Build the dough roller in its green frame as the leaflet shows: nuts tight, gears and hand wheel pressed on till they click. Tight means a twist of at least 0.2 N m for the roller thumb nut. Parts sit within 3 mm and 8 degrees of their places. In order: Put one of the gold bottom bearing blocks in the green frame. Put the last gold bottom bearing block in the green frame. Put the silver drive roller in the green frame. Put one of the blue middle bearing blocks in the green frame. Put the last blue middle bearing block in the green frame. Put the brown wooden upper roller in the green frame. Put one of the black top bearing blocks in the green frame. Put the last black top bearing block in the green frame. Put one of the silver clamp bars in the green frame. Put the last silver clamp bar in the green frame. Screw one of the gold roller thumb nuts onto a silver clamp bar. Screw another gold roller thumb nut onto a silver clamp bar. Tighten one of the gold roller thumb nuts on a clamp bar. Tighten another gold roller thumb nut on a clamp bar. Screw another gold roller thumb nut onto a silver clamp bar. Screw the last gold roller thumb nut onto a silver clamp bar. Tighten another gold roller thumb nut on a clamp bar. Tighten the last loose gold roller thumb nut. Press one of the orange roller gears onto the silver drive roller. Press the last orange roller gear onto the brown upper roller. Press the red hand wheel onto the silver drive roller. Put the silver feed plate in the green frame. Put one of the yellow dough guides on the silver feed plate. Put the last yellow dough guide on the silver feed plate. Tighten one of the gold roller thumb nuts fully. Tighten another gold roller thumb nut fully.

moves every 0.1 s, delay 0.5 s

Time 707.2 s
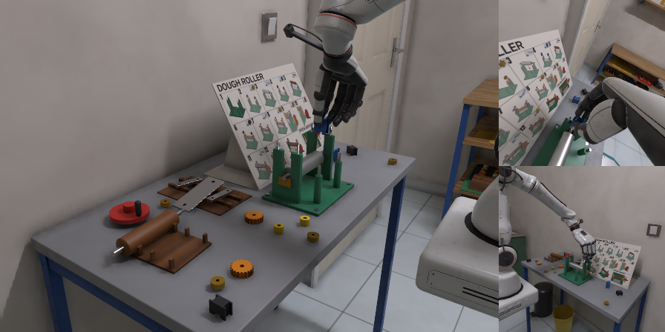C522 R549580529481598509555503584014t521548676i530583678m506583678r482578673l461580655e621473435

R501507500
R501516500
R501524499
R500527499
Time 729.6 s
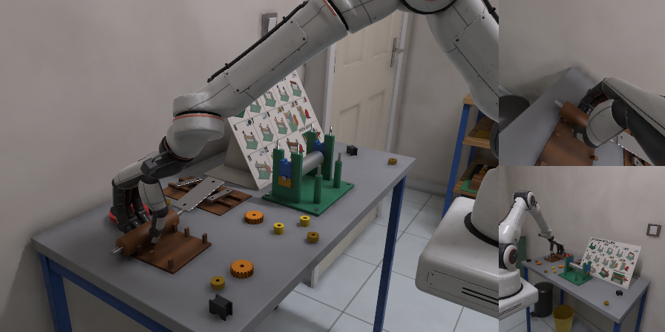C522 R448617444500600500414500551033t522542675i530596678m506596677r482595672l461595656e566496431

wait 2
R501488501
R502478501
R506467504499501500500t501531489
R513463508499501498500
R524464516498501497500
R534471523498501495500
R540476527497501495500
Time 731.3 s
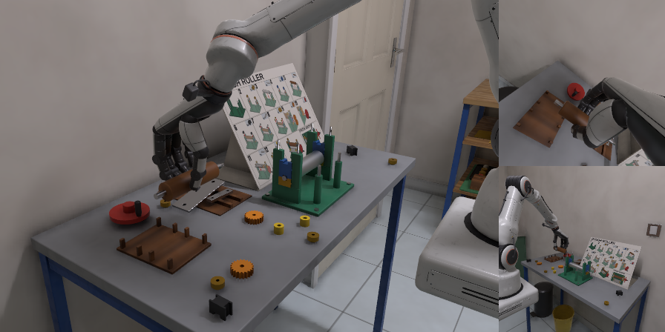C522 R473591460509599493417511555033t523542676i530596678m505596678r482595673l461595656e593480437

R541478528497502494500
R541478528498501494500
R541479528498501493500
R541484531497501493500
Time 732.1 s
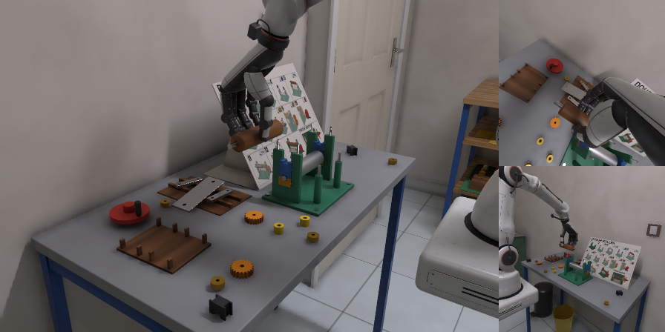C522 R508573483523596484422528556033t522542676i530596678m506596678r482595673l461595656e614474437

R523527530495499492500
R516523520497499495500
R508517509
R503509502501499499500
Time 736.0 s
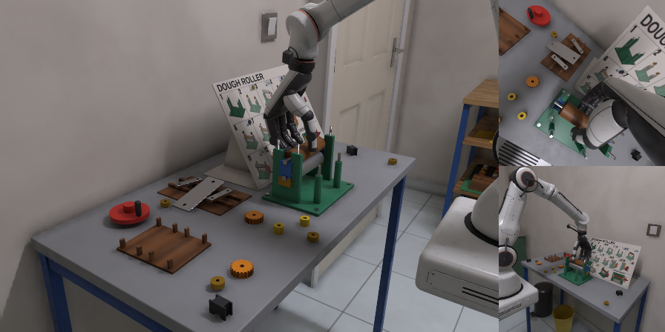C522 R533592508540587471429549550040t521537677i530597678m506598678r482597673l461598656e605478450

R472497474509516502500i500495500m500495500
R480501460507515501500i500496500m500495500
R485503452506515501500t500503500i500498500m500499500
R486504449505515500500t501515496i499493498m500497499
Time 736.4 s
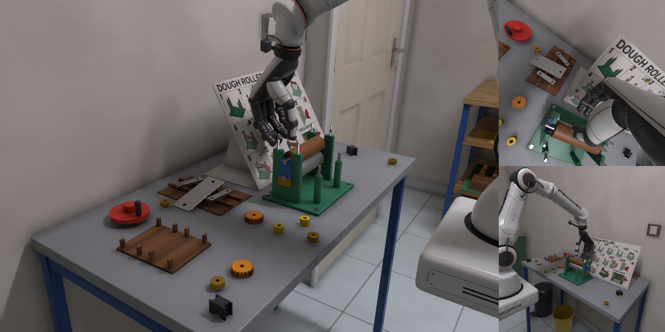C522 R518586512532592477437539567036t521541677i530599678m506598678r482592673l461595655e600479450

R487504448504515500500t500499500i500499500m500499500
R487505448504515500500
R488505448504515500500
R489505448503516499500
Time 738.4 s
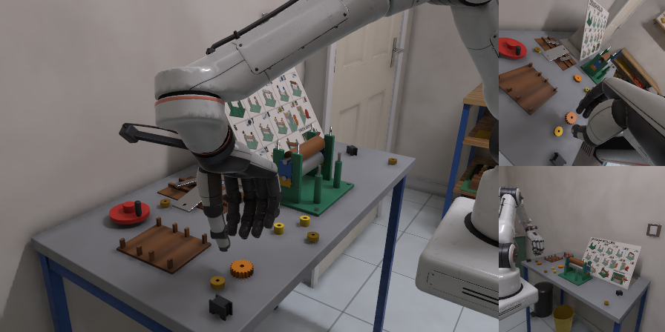C522 R493601410503600496545502589028t521542677i530591678m506591678r482592673l461595655e570497410

R500501497498501500500
hold
R501499500
R501499500
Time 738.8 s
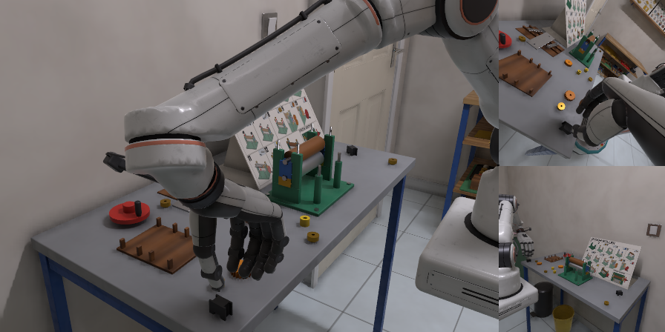C522 R492605394500600501559499581028t521542677i530591678m506591678r482592673l461595655e565504403

hold
hold
hold
hold
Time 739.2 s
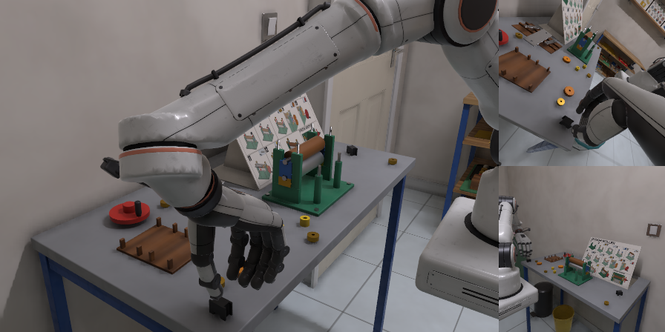C522 R492606392500600500561500580028t521542677i530591678m506591678r482592673l461595655e565504403

R501499501
R501499502
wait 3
R496504504500501500500
R492510507
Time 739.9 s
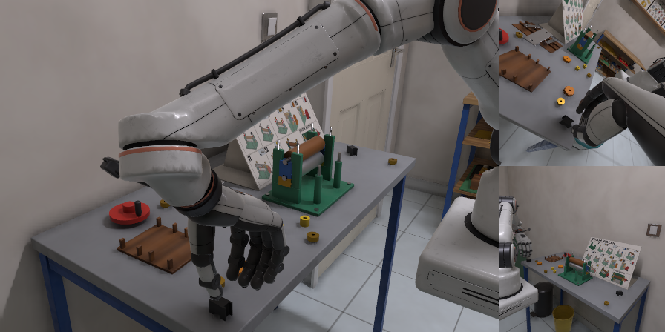C522 R492606392500600500561500580028t521542677i530591678m506591678r482592673l461595655e565504403

R492515508
R494517505
R498517503
R500514502t500502500i500498500m500498500r500497500l500498500
R501508501t500505500i500496500m500495500r500494500l500495500
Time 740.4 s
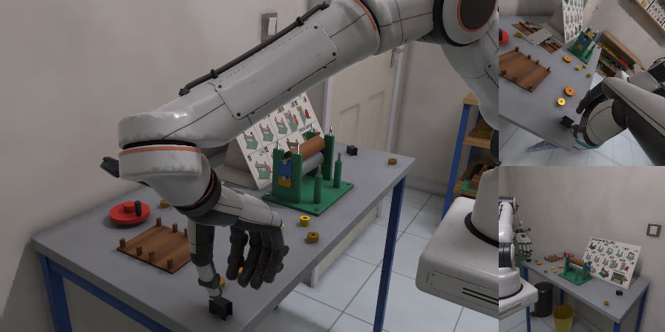C522 R491607393500600500561500579028t521542677i530591678m506591678r482592673l461595655e563506403

R501503500i500496500
Rt500504500i500496500m500495500r500494500l500496500
Rt500504500i500496500m500496500l500496500
Rt500501500i500498500m499500500
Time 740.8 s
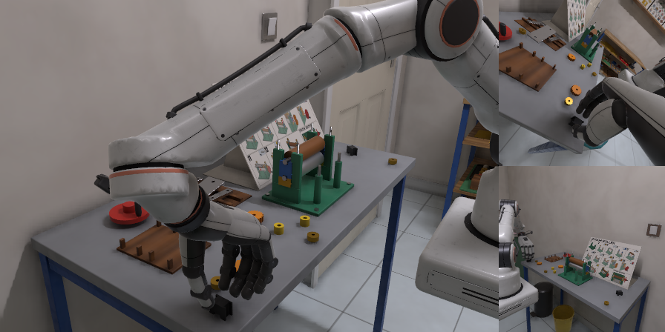C522 R489615395500600500561500579028t521542677i530591678m506591678r482592673l461594655e560510403

Rt501512496i500495498m500498498r500498500l501496500
Rt502524491i499489496m500495497
Rt503526490i499487495m501493497
R501498501t502524491i499485495m501492497
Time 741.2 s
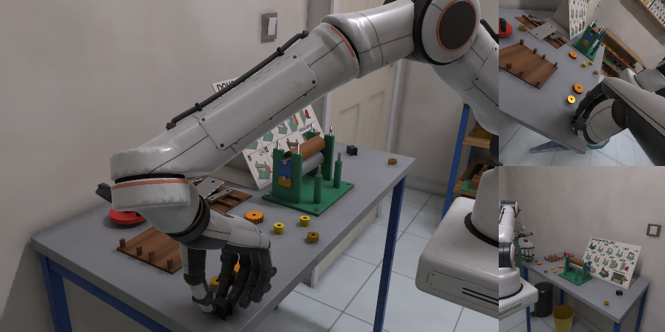C522 R488616395500600500561500579018t522547677i530586678m506586678r482585673l460589655e560510403

R502491502t502524491i499484494m501490496r500499500
R503484506t502525491i499483494
R507481520t502524491
R512483534
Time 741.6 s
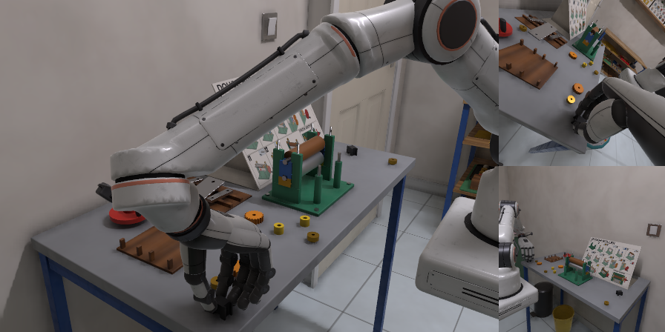C522 R489616395500600500561500579014t522551675i530586678m505586677r482582673l461584655e560510403

R515483543i499485495m500491497
R516483545500499500500t502523492
R516482546
R517482546501499499500
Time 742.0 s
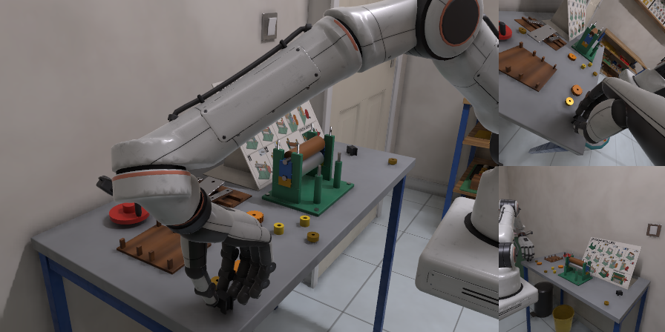C522 R489612397500600500561500579013t522551675i530586678m506586678r482581673l461584655e562506405

R516483546t502521492i500486495m500492496
R516483546502499499500t501520493
R516483546
R516483546501499500500m501492497
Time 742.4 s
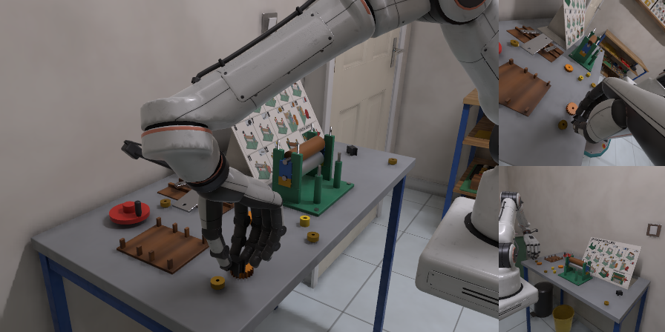C522 R495605415499600498560502580013t522551675i529586678m506585678r482581673l461584655e571494415

R516483546
R516482546
R516482546501499499500
R516483546
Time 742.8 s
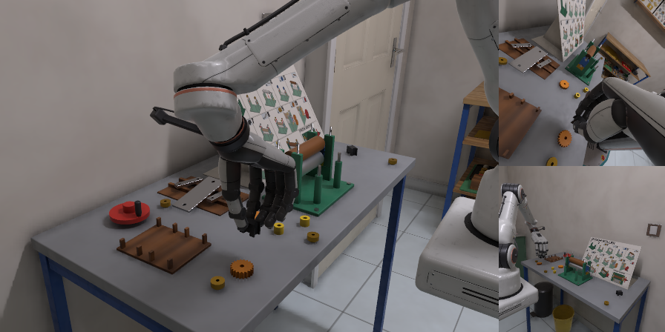C522 R502598435500600499559501581013t522551675i530586678m505585677r482581673l461584655e580487423

R516483546502499500500
R516483546
R517482547501499500500
R517483545
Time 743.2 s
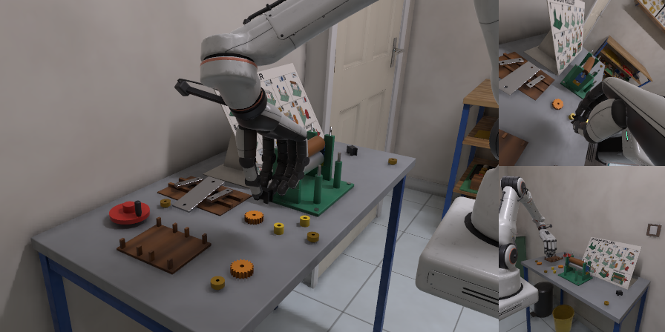C522 R509591455500600498558502581013t522551675i530586678m506586678r482581673l461584655e589481430

R515484544501499499500
R514486540
R510495527
R505503514
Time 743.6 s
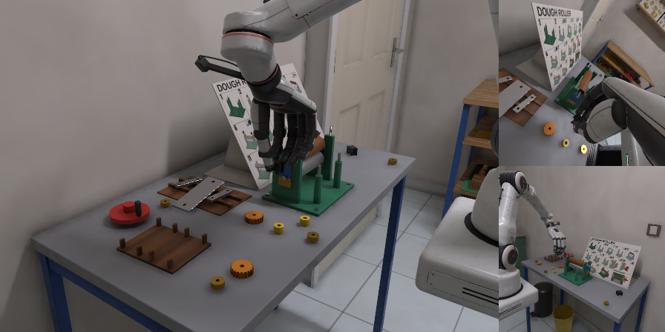C522 R516584475499600498557502582013t522551675i530586678m506586678r482581673l461584655e598478435

R502506505
R501503502
R501501501
hold
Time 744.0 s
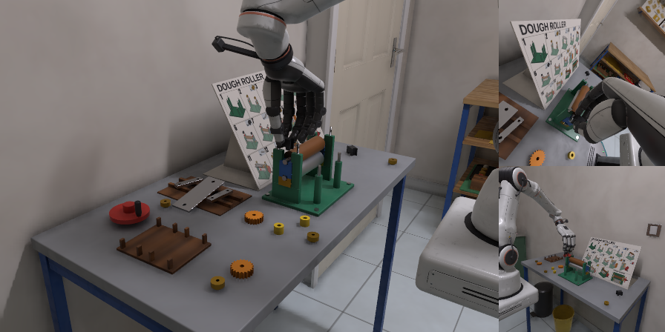C522 R522578492500600498556502583013t522551675i530586678m506586678r482581673l461584655e602477438

hold
hold
hold
hold
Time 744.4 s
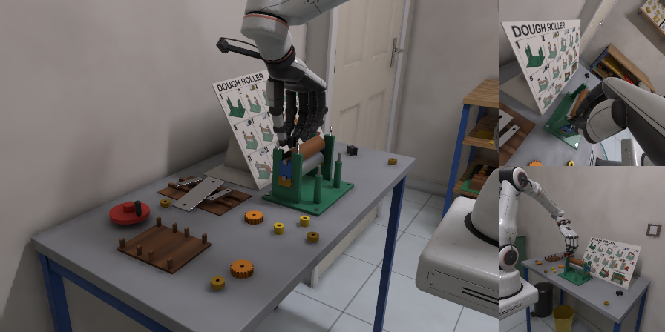C522 R523580495500600499556501583013t522551675i530586678m506586678r482581673l461584655e601477438

R501499499
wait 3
R501502499502500499500
R500503497504500498500
R500505498503500498500
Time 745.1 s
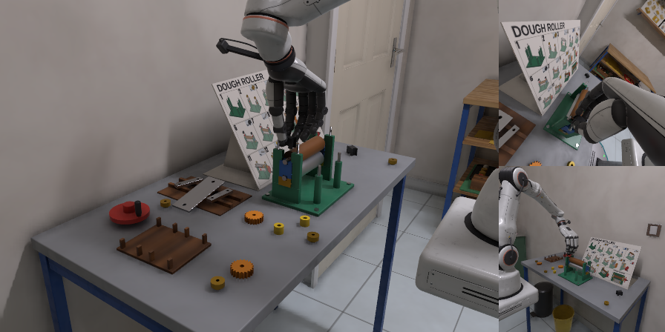C522 R523580494500600499556501583013t522551676i530586678m506586678r482581673l461584655e601477438

R501506499
R502508500
R501508500
R501505500
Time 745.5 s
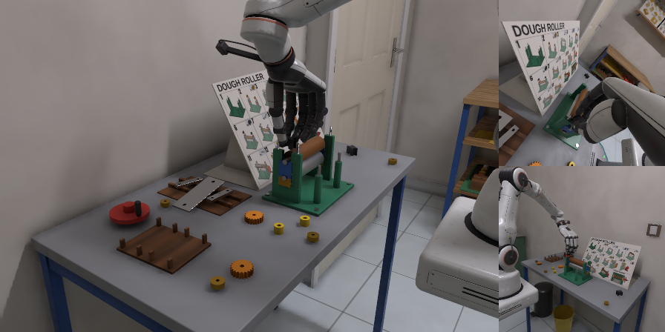C522 R523581494502600502556497583013t522551675i530586678m506586678r482581673l461584655e600477438

hold
hold
R501499500
R501500500
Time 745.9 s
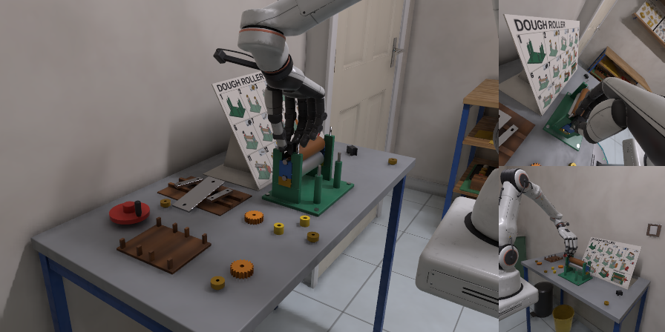C522 R523584494503600503556496583013t522551675i530586678m506586678r482581673l461584655e598478438

R501503500
R501506500t501515495i499490497m500493497
R501505500t500505499i500496499m500498499
Rt500499500i500501500m500501500r500501500
Rt500499500i500501500m500502500r500502500l500502500
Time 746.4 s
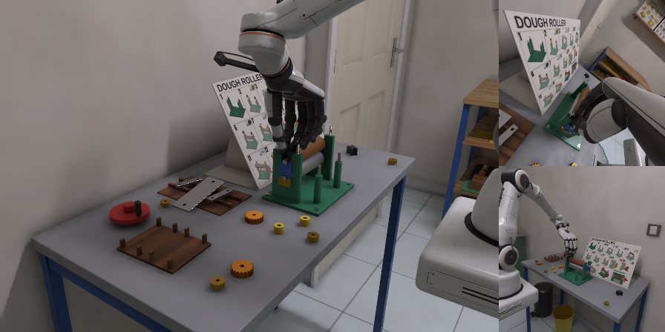C522 R523585494503600503556496583013t522551675i530586678m506586678r482581673l461584655e598478438

Rt500499500i500502500m500502501r500503500l500503500
Rt500499500i500502500m500503501r500503500l500503500
Rt500498500i500503500m500504501l500503500
Rt500498499i500501499
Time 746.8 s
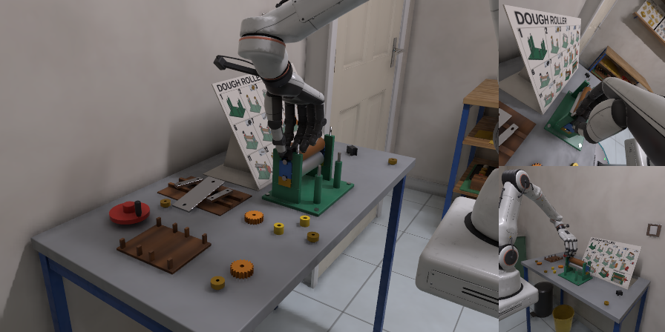C522 R523586494503600503556496583016t522549676i530586678m506586677r482581673l461584655e597478438

Ri500499500m500504501r500501500l500501500
hold
R501497501t500499500i500500501m500504500r500501500l500501500
R502489502500501500500i500501500m500504500r500501500
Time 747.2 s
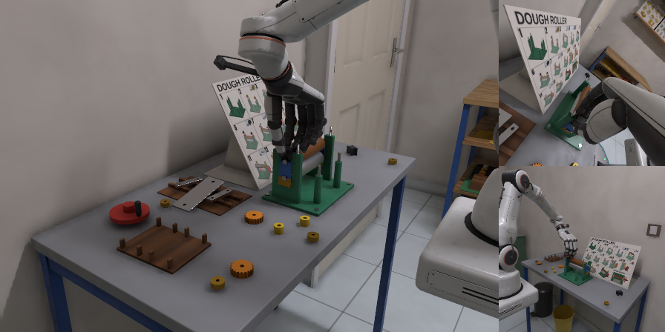C522 R523586494503600503556496583020t522547676i530589678m506588678r482585673l461588655e597478438

R508482510500502500500t500498501m500501500r500503500l500503500
R518483525499505500500t500497501i500501500m500499500r500506500l500505500
R527488538499507500500i500501500
R531491543499508500500
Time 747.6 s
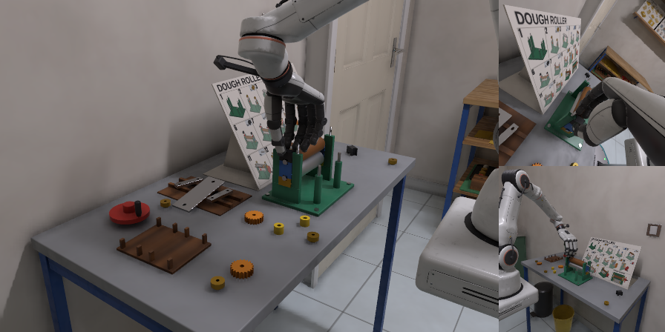C522 R523586494503600503556496583023t522546675i530589678m506591678r482586673l461589655e597478438

R532491544500509500500t500499500i500501500
R532491545500509500500
R532493545500509499500
R533495546500509499500
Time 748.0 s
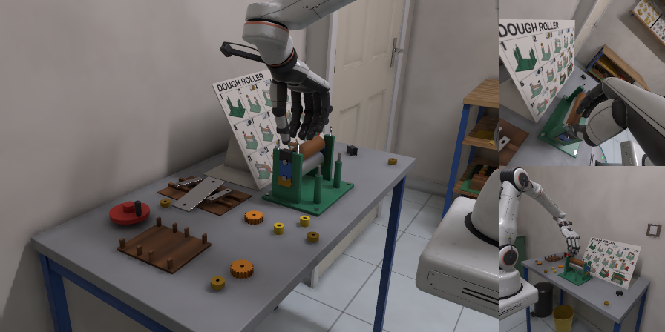C522 R529580503503600501561497579026t521543676i530590678m506592678r482591673l461594655e601477440

R532500545501509500500
R532505545501510500500
R532511542501510499500
R532516541501510499500
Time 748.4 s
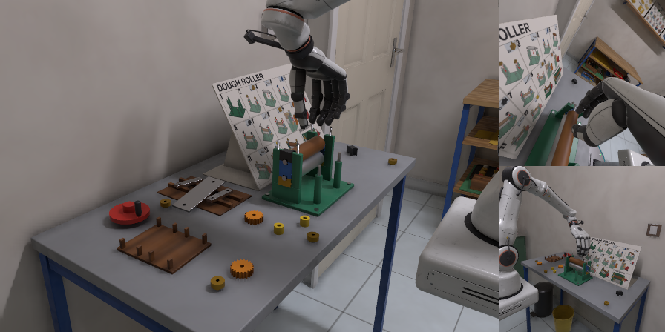C522 R543577522503600499571499570027t521543676i530591678m506592678r482592673l461594655e604477445

R532522540502510500500
R530526538502510501500
R529529535502510500500
R529530535502510500500
